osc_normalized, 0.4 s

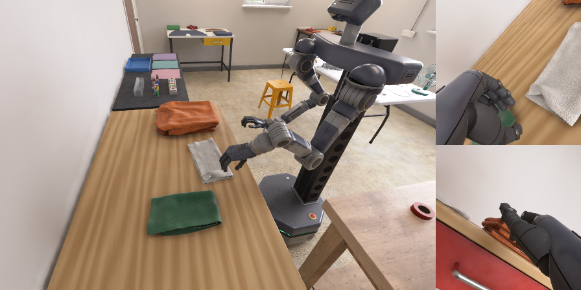R 371 -169 788, 84 0 -54, 54 0 84, 0, tips 64 96 80, 23 80 105, 5 84 111, -13 79 106, -30 76 100. L 585 258 928, 16 -6 -99, -92 34 -17, 28, tips 15 -25 124, 21 -68 125, 4 -69 125, -13 -69 122, -28 -70 110. Base. Camera 790 821 1507, -19 -76 -62, -98 22 4

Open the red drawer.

[0.038, 0.044, -0.270, -0.006, -0.082, -0.014, 1.00, 0.000, 0.000, 0.000, 0.000, 0.000, 0.000, 0.000, 0.000, 0.000, 0.000, 0.000, 0.000, -0.006, 0.017, 0.008, 0.000, 0.000, 0.000, 0.000, 0.000, 0.000, 0.41, 0.000, 0.000, 0.000, 0.000, 0.000, 0.000, 0.000, 0.000, 0.000, 0.000, 0.000, 0.000, 0.000, 0.000, 0.000, 0.000, 0.000, 0.000]
